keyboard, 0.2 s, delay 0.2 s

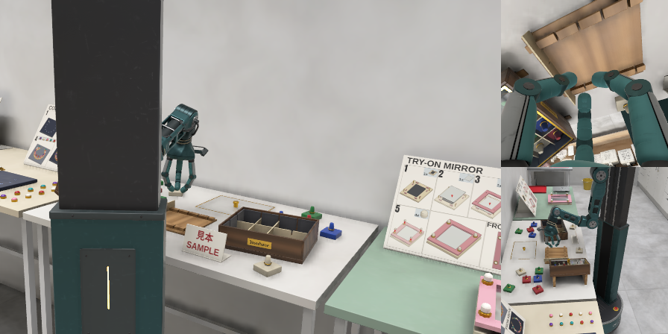R -213 428 1470, -5 99 -13, 16 -12 -98, 23, tips 0 -20 152, 17 10 153, -17 10 152. Base. Camera 538, 1 23 97, 100 -6 0

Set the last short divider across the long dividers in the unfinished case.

> a28 f20 w6 e3 x1
